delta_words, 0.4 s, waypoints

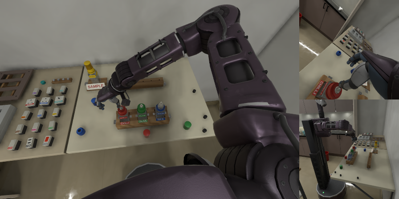R -165 472 266, 0 100 0, -100 0 -3, 52, tips 13 7 105, 20 71 105, 5 72 105, -9 34 55, -18 33 50. Base. Head -19 58. Camera 657, 0 84 54, 100 0 0

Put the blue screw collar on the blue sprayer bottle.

R left 97 down 38 near 26 ccw 1 open 1t500500500i500500500m500500500r500500499l500500500 E501500
